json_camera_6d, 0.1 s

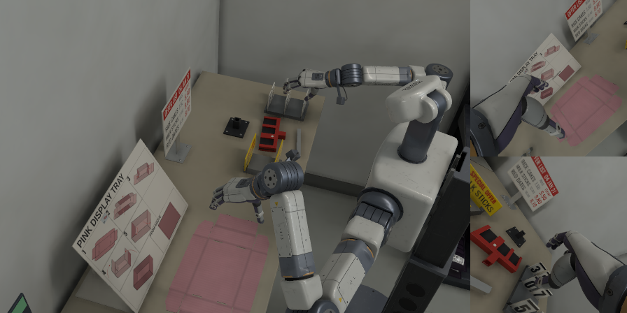R 229 -233 1952, -42 36 84, -89 -32 -31, 76, tips 15 1 124, 23 90 125, 6 94 125, -10 40 66, -21 39 60. L 13 134 1333, -5 71 70, 86 38 -33, 96, tips 15 12 123, 21 -106 124, 4 -106 125, -13 -107 122, -28 -104 102. Base. Camera 2219, 4 -71 -70
{"right": {"position": [0.229, -0.233, 1.952], "rotation": [-0.159, 0.877, -0.454, -0.895, -0.322, -0.309], "gripper": 0.076, "thumb": [0.015, 0.001, 0.124], "index": [0.023, 0.090, 0.125], "middle": [0.006, 0.094, 0.125], "ring": [-0.010, 0.040, 0.066], "little": [-0.021, 0.039, 0.060]}, "left": {"position": [0.013, 0.134, 1.333], "rotation": [0.504, -0.593, 0.628, 0.862, 0.384, -0.330], "gripper": 0.096, "thumb": [0.015, 0.012, 0.123], "index": [0.021, -0.106, 0.124], "middle": [0.004, -0.106, 0.125], "ring": [-0.013, -0.107, 0.122], "little": [-0.028, -0.104, 0.102]}, "base": [0.000, 0.000, 0.000]}

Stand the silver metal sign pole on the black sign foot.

{"right": {"position": [0.234, -0.202, 1.960], "rotation": [-0.121, 0.812, -0.571, -0.935, -0.286, -0.208], "gripper": 0.054, "thumb": [0.015, 0.013, 0.124], "index": [0.024, 0.078, 0.125], "middle": [0.006, 0.082, 0.125], "ring": [-0.010, 0.040, 0.066], "little": [-0.021, 0.039, 0.060]}, "left": {"position": [0.013, 0.134, 1.333], "rotation": [0.504, -0.593, 0.628, 0.862, 0.383, -0.331], "gripper": 0.096, "thumb": [0.015, 0.012, 0.123], "index": [0.021, -0.106, 0.124], "middle": [0.004, -0.106, 0.125], "ring": [-0.013, -0.107, 0.122], "little": [-0.028, -0.104, 0.102]}, "base": [0.000, 0.000, 0.000]}
